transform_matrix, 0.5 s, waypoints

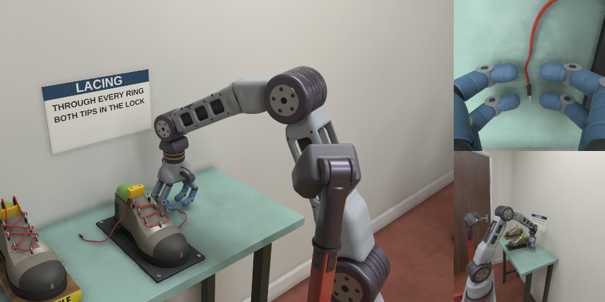R 814 199 14, 0 0 -100, -13 99 0, 20, tips 19 -18 130, 18 18 130, -18 18 131, -18 -19 131. Base. Camera -189 696 697, 76 -51 -41, -55 -84 2
matrix: -0.992 -0.129 0.002 0.814 -0.129 0.992 -0.003 0.199 -0.002 -0.003 -1.000 0.014; gripper: 0.020; thumb: 0.019 -0.018 0.130; index: 0.018 0.018 0.130; middle: -0.018 0.018 0.131; ring: -0.018 -0.019 0.131
base: 0.000 0.000 0.000

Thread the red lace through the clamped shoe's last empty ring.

matrix: -0.995 -0.098 0.002 0.804 -0.098 0.995 -0.003 0.198 -0.002 -0.003 -1.000 -0.004; thumb: 0.019 -0.020 0.130
